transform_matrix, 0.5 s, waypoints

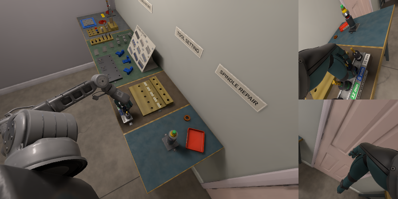R 344 -400 484, 0 0 -100, 100 0 0, 96, tips 15 -12 123, 21 106 124, 4 106 125, -13 107 122. L 247 512 67, 1 0 -100, -75 66 0, 25, tips 23 -27 124, 23 -69 125, 5 -65 125, -10 -43 56. Base. Head 63 56. Camera 192 64 783, 25 50 -83, 89 -45 0
right matrix: -0.001 1.000 -0.001 0.344 1.000 0.001 0.001 -0.400 0.001 -0.001 -1.000 0.484; gripper: 0.096; thumb: 0.015 -0.012 0.123; index: 0.021 0.106 0.124; middle: 0.004 0.106 0.125; ring: -0.013 0.107 0.122
left matrix: -0.658 -0.753 0.008 0.247 -0.753 0.658 0.003 0.512 -0.007 -0.004 -1.000 0.067; gripper: 0.025; thumb: 0.023 -0.027 0.124; index: 0.023 -0.069 0.125; middle: 0.005 -0.065 0.125; ring: -0.010 -0.043 0.056
base: 0.000 0.000 0.000
head: 1.104 0.976

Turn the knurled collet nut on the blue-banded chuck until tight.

left matrix: -0.626 -0.779 0.006 0.247 -0.779 0.627 0.004 0.512 -0.007 -0.002 -1.000 0.068; gripper: 0.038; thumb: 0.016 -0.020 0.124; index: 0.023 -0.073 0.125; middle: 0.006 -0.073 0.126; ring: -0.010 -0.041 0.064
